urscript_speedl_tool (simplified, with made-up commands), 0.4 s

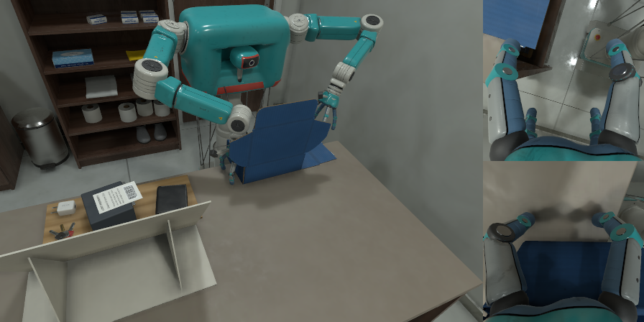R 30 698 754, 3 100 1, 36 -2 93, 95, tips 0 -55 123, 54 0 123, 0 54 123, -53 0 123. L 366 673 1061, -32 91 -26, -95 -30 13, 126, tips 0 73 123, 73 0 123, 0 -73 123, -73 0 123. Base. Camera 1531, 4 65 76, 100 -6 0

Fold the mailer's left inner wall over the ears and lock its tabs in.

right: speedl(in_tool([0.000, 0.000, 0.000, 0.00, 0.00, 0.00]), a=5)
right: rq_move(92)
right: set_thumb([0.000, 0.000, 0.000])
right: set_index([0.000, 0.000, 0.000])
right: set_middle([0.000, 0.001, -0.002])
right: set_ring([-0.003, 0.000, -0.003])
left: speedl(in_tool([-0.045, -0.065, 0.131, -0.38, 0.35, 0.07]), a=5)
left: rq_move(0)
left: set_thumb([0.000, 0.000, 0.000])
left: set_index([0.000, 0.000, 0.000])
left: set_middle([0.000, 0.000, 0.000])
left: set_ring([0.000, 0.000, 0.000])
set_base([0.000, 0.000, 0.000])
